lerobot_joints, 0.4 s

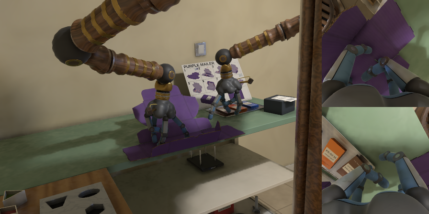R joints 42 77 -110 84 73 -76 -44, 724 -298 896, -1 -15 -99, -4 99 -15, 86, tips 0 34 122, 27 0 179, 0 140 161, -27 0 179. L joints 38 73 -113 102 63 -84 -22, 613 178 878, 2 21 -98, 6 98 21, 85, tips 0 -35 122, 28 0 179, 0 -140 161, -28 0 179. Torso joints 464. Base. Camera -370 563 1299, 89 -38 -25, -41 -91 -9
{"right_j1.pos": 42.3, "right_j2.pos": 77.5, "right_j3.pos": -109.8, "right_j4.pos": 84.5, "right_j5.pos": 72.6, "right_j6.pos": -76.2, "right_j7.pos": -44.3, "right_grip.pos": 44, "right_thumb_x.pos": 0.0, "right_thumb_y.pos": 34.0, "right_thumb_z.pos": 121.7, "right_index_x.pos": 27.4, "right_index_y.pos": 0.0, "right_index_z.pos": 179.0, "right_middle_x.pos": -0.5, "right_middle_y.pos": 139.9, "right_middle_z.pos": 160.7, "right_ring_x.pos": -27.4, "right_ring_y.pos": 0.0, "right_ring_z.pos": 179.0, "left_j1.pos": 38.3, "left_j2.pos": 73.1, "left_j3.pos": -112.5, "left_j4.pos": 101.7, "left_j5.pos": 62.6, "left_j6.pos": -83.5, "left_j7.pos": -22.0, "left_grip.pos": 44, "left_thumb_x.pos": 0.0, "left_thumb_y.pos": -34.8, "left_thumb_z.pos": 121.8, "left_index_x.pos": 27.5, "left_index_y.pos": 0.0, "left_index_z.pos": 178.9, "left_middle_x.pos": 0.3, "left_middle_y.pos": -139.7, "left_middle_z.pos": 160.6, "left_ring_x.pos": -27.6, "left_ring_y.pos": 0.0, "left_ring_z.pos": 178.9, "t1.pos": 463.6, "forward.pos": 0.0, "left.pos": 0.0, "turn_left.pos": 0.0}

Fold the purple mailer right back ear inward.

{"right_j1.pos": 38.9, "right_j2.pos": 76.6, "right_j3.pos": -109.1, "right_j4.pos": 83.8, "right_j5.pos": 71.7, "right_j6.pos": -76.7, "right_j7.pos": -41.7, "right_grip.pos": 44, "right_thumb_x.pos": 0.0, "right_thumb_y.pos": 33.5, "right_thumb_z.pos": 120.9, "right_index_x.pos": 27.1, "right_index_y.pos": 0.0, "right_index_z.pos": 178.6, "right_middle_x.pos": -0.6, "right_middle_y.pos": 139.5, "right_middle_z.pos": 161.4, "right_ring_x.pos": -27.1, "right_ring_y.pos": 0.0, "right_ring_z.pos": 178.6, "left_j1.pos": 36.3, "left_j2.pos": 73.2, "left_j3.pos": -113.4, "left_j4.pos": 100.7, "left_j5.pos": 62.0, "left_j6.pos": -85.6, "left_j7.pos": -20.6, "left_grip.pos": 37, "left_thumb_x.pos": 0.0, "left_thumb_y.pos": -34.7, "left_thumb_z.pos": 121.8, "left_index_x.pos": 27.7, "left_index_y.pos": 0.0, "left_index_z.pos": 178.7, "left_middle_x.pos": 0.7, "left_middle_y.pos": -136.8, "left_middle_z.pos": 163.0, "left_ring_x.pos": -27.7, "left_ring_y.pos": 0.0, "left_ring_z.pos": 178.7, "t1.pos": 462.9, "forward.pos": 0.0, "left.pos": 0.1, "turn_left.pos": 0.0}
